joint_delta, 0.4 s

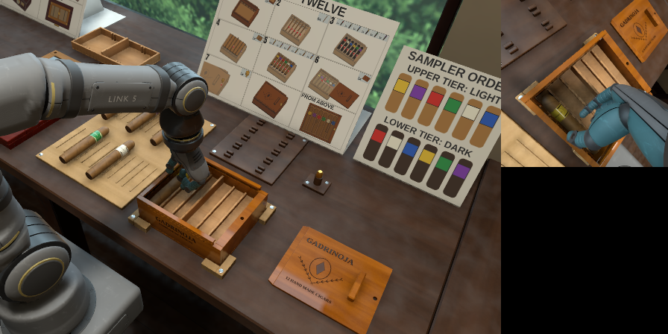R joints 10 -12 -7 125 -3 68 75, 336 -57 62, -1 59 -81, 0 -81 -59, 15, tips 13 20 105, 13 59 105, 5 36 62. Torso joints 448. Base. Camera -89 -425 656, 63 33 -71, 53 -85 8

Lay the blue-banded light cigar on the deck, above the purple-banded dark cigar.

R481494541460481541563499t500500500i500500500m500500500
